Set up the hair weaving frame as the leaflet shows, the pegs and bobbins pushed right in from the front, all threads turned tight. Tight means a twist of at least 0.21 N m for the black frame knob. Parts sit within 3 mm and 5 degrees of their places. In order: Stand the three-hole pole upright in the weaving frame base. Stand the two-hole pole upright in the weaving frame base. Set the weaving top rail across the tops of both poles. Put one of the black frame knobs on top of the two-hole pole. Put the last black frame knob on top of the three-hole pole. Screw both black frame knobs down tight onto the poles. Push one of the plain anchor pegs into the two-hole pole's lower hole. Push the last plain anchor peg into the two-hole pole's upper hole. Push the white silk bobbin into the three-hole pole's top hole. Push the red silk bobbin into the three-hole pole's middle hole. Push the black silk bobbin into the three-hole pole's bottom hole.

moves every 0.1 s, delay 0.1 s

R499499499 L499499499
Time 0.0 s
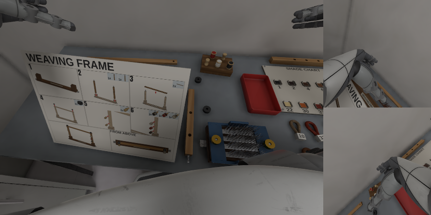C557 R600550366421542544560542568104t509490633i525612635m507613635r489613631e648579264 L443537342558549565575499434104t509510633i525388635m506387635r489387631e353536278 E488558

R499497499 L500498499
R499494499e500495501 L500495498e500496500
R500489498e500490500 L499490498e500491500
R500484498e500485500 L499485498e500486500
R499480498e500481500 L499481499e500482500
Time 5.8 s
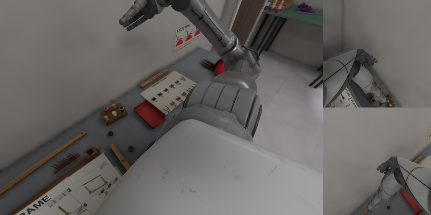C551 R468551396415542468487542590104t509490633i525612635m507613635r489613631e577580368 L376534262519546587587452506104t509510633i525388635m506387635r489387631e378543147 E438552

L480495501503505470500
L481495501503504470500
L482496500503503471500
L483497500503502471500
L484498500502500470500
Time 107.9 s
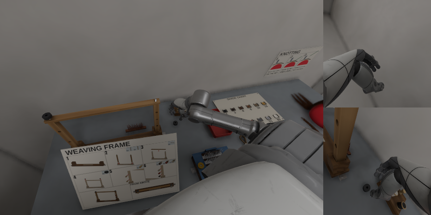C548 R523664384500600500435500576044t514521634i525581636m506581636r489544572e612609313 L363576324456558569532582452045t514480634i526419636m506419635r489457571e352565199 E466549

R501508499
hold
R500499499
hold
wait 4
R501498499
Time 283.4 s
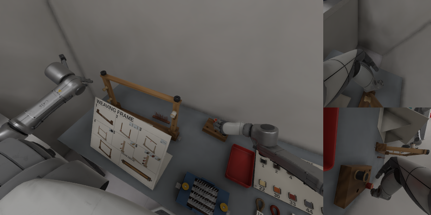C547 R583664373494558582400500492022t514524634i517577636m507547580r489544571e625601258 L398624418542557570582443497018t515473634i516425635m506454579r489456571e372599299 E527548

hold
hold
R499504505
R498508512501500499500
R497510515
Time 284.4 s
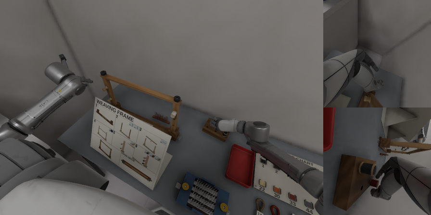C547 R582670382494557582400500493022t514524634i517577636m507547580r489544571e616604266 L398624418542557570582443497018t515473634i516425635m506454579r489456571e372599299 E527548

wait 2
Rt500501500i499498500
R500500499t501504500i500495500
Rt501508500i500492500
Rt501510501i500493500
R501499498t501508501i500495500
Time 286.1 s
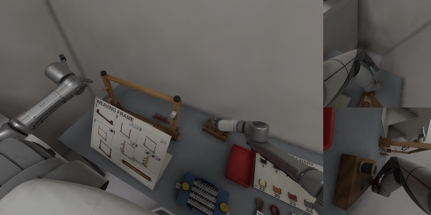C547 R582670382494557582400500493007t516534634i517567635m507548574r489544565e615605267 L398624418542557570582443497018t515473634i516425635m506454579r489456571e372599299 E527548

R500490498t501513496m500500497r500501497
R500482499t501513496m500500497
R500476499t501512496m500500497r500501498
R499473496501499499500t501512496
R495474488505496494500t501512496m499501498r500502499
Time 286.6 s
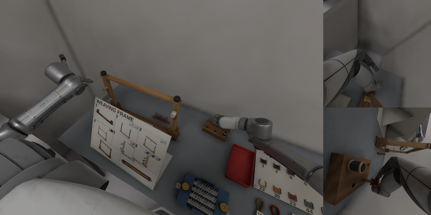C547 R582662382494557582400501493007t516534634i517567635m508548569r489545561e619601266 L398624418543557570582443497018t515473634i516425635m506454579r489456571e372599299 E527548

R491478479510493489500t501512497
R486487470514491484500t501512497
R481494465516489480500t501512497
R476496465517488478500t501513497
R471496466517489478500t501513496
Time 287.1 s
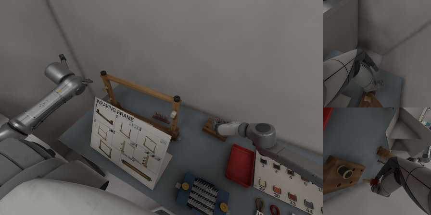C547 R574654369495539592407532482007t516534634i517567635m507549567r489547560e630595256 L398624418543557570582443497018t515473634i516425635m506454579r489456571e371599299 E527548

R465496465518490480500t501513496
R461496465520490481500t501513496
R456496467521490482500t501512496i502488496e499487517
R451495470521490482500t501512496e491485531
R449493473520491481500t501512496e482487541
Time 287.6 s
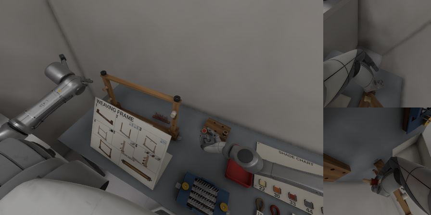C547 R555651353488510599427567484007t516535634i517567635m507549567r489547560e634588256 L398624418542557570582443497018t515473634i516425635m506454579r489456571e371599299 E527548

R448491477519492479500t501512497e473492545
R447489487516492478500t501512497e465492550
R448486497514491478500t501513497e458489552
R453486507511490479500t501513497
R460487514508491481500t501513497
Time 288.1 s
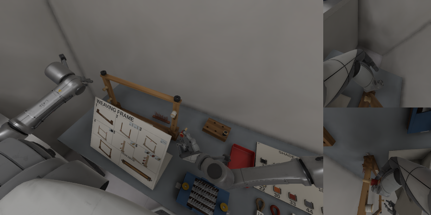C547 R526645345469486594461592501007t516534634i517566635m507549567r489547560e619582281 L399624418542557570582443498018t515473634i516425635m506454579r489456571e372599299 E527548

R471490515505494485500t501513496
R482493512503497490500t501513496
R491495506501498495500t501513496
R497497502t501512496
R499498500500500500500t501512496
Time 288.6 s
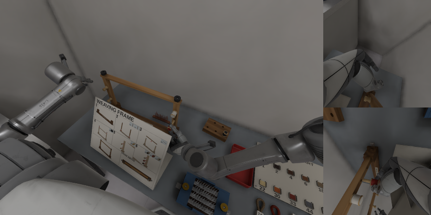C547 R511641351456487589484599507007t516535634i517567635m507549567r489547560e605574296 L399624418542557570582443497018t515473634i516425635m506454579r489456571e372599299 E527548

Rt501512496
Rt501512497
Rt501512497
Rt501512497
Rt501513497
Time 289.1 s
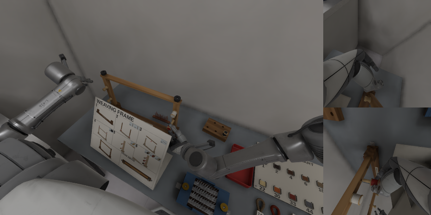C547 R511641352456487589484599507007t516534634i517567635m507549567r489547560e604573296 L399624418542557570582443497018t515473634i516425635m506454579r489456571e372599299 E527548

Rt501513496
Rt501513496
R501499498t501513496
Rt501512496
Rt501512496
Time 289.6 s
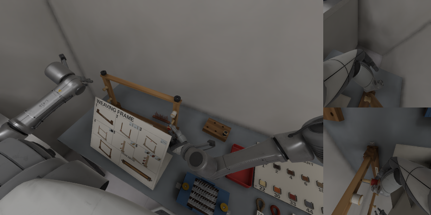C547 R511641352456487589484599507007t516535634i517567635m507549567r489547560e604573296 L399624418542557570582443497018t515473634i516425635m506454579r489456571e372599299 E527548

Rt501512496
Rt501513497
Rt501513497
R501499501t501513497
R501499504t501513496
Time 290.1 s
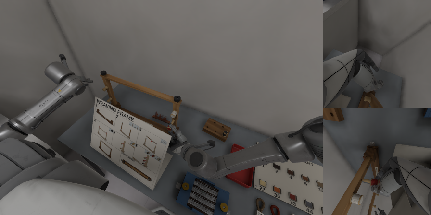C547 R511641352456487589484599507007t516534634i517567635m507549567r489547560e604573296 L399624418542557570582443497018t515473634i516425635m506454579r489456571e372599299 E527548

R502499504t501513496
R502499503t501513496
R502499502t501512496
R502499502t501512496
Rt501512496
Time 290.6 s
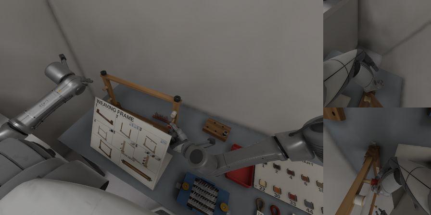C547 R512641354456487589484599507007t516534634i517567635m507549567r489547560e604573296 L399624418542557570582443497018t515473634i516425635m506454579r489456571e372599299 E527548

Rt501513497
Rt501513497
Rt501513497
Rt501513496
Rt501513496
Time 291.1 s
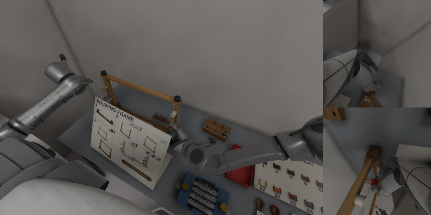C547 R512641354456487589484599507007t516534634i517567635m507549567r489547560e605573296 L399624418542557570582443497018t515473634i516425635m506454579r489456571e372599299 E527548

Rt501513496
Rt501512496
R502499502t501512496
R505499507t501513496
R506499510t501513497e501495501
R506499510t501513497e499495502
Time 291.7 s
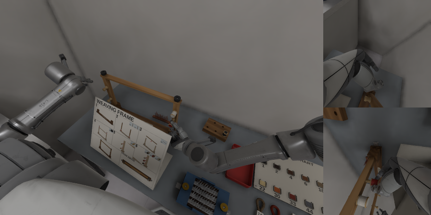C547 R513641357456487589484599507007t516534634i517567635m507549567r489547560e605573296 L399624418542557570582443497018t515473634i516425635m506454579r489456571e372599299 E527548

R505499507t501513496
R503499504t501513496
R502499502
hold
hold
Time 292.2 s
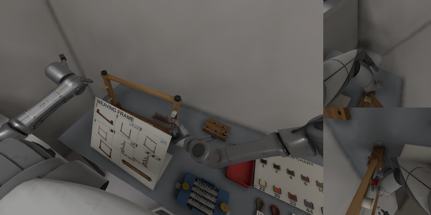C547 R515641360456487589484599507007t516534634i517566635m507549567r489547560e605571296 L399624418542557570582443497018t515473634i516425635m506454579r489456571e372599299 E527548

hold
R501499500
R501499501
R502499501
R502500501
hold
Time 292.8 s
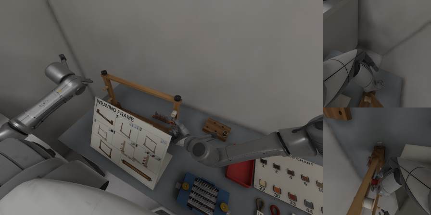C547 R515641360456487589484599507007t516534634i517566635m507549567r489547560e605571296 L399624418542557570582443497018t515473634i516425635m506454579r489456571e372599299 E527548

hold
Rt501510497i501492498
Rt500503499i500497499
Rt500499500i500501500
R501499500501500499500
R501499500500500500500i500501500
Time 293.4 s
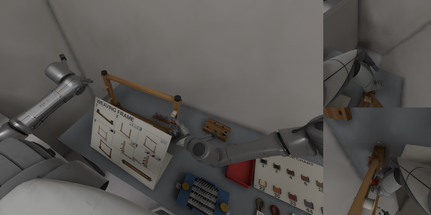C547 R516641361456487589484599507010t515532634i517567635m507549567r489547560e605571296 L399624418542557570582443497018t515473634i516425635m506454579r489456571e372599299 E527548

Rt500499500i500501500
Rt500498500i500503500
R500499498501500500500t499493499i500507500m500499503r500499503
Rt499493500i500508501m500499505r500497506
R501499498m500498508r500497507
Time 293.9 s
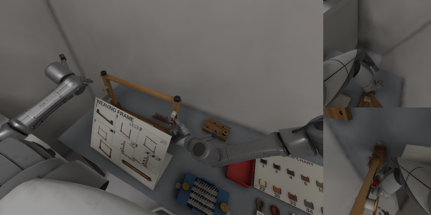C547 R516641361456486589484599507017t515527634i517573635m507548569r489546562e605571296 L399624418542557570582443497018t515473634i516425635m506454579r489456571e372599299 E527548

R503499494m500499508r500498507
R506500488m500500506
R510502480i499500500r500500503
R514503476499500501500t500501500m500500502
R520505478495504506500m500500502
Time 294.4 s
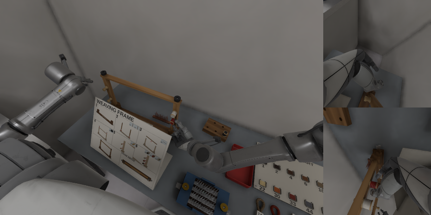C547 R519642355456487589484599507022t514524634i516577636m507547578r489543571e608572294 L399624418543557570582442497018t515473634i516425635m506454579r489456571e372599299 E527548

R526506485490508512500
R530506495487511517500
R532505503485512520500e527509471
R538506503484511522500e530509465
R543506500483510522500e533511456
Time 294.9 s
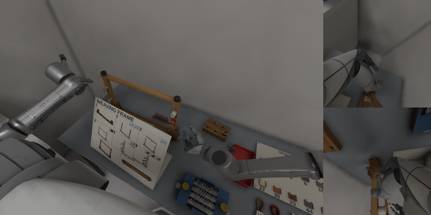C547 R534646352475498597457590491021t514524634i516577636m507547580r489543571e622577281 L399624418543557570582442497018t515473634i516425635m506454579r489456571e372599299 E527548

R545508498483509522500
R546508498484509521500
R546509498483510521500
R545510499483510522500
R544512499484509522500
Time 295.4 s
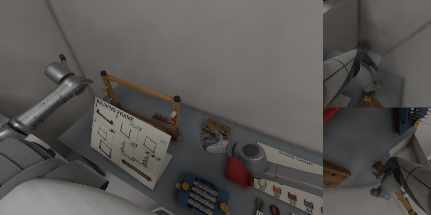C547 R559651351489523597422559478021t514524634i516577636m507547580r489543571e636585255 L398624418543557570582443497018t515473634i516425635m506454579r489456571e371599299 E527548

R545513498484508522500
R544511496484509521500
R542509494484511520500
R536507494485511518500
R529506496487511515500
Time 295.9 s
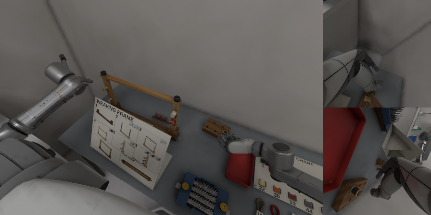C547 R583659349492548587403516482021t514524634i516577636m507547580r489543571e638592239 L398624418543557570582443497018t515473634i516425635m506454579r489456571e371599299 E527548

R518508503491508510500
R509511510496504506500
R503508510498502503500
R501504504
hold
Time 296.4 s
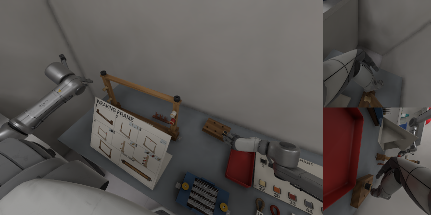C547 R590664352492557582400499491021t514524634i516577636m507547580r489543571e637594240 L398624418542557570582443498018t515473634i516425635m506454579r489456571e371599299 E527548

hold
R501499499
hold
hold
hold
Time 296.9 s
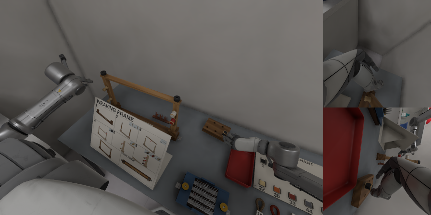C547 R590664352493557582400500491021t514524634i516577636m507547580r489543571e637594240 L398624418542557570582443497018t515473634i516425635m506454579r489456571e371599299 E527548

R499504506
R499509513500501500500
R498511515
R499510514
R499508512
